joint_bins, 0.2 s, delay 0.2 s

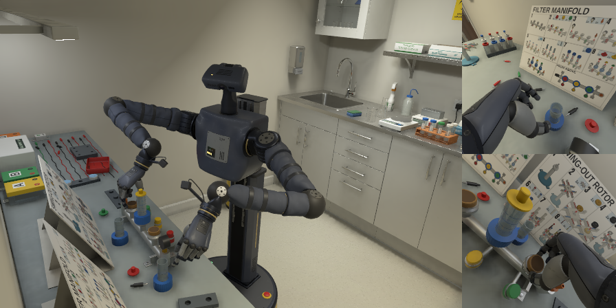R joints 110 32 -111 120 -119 77 -80, 507 -84 98, 2 0 -100, 100 -10 2, 20, tips 15 22 124, 15 70 125, 6 43 70, -10 40 62, -21 39 56. L joints 61 60 -56 109 43 -69 98, 622 279 113, 35 -42 -84, -77 -64 0, 32, tips 15 -15 124, 15 -79 126, 7 -43 74, -10 -40 66, -21 -39 59. Torso joints 636. Base. Camera 1217 929 793, -73 -57 -38, -63 78 4

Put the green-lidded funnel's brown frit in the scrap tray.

131 129 130 128 132 129 126 13 128 128 128 128 128 128 128 128 127 128 128 127 128 128 127 128 128 128 128 128 128 128 84 128 128 128 128 128 128 128 128 128 128 128 128 128 128 128 128 128 128 128
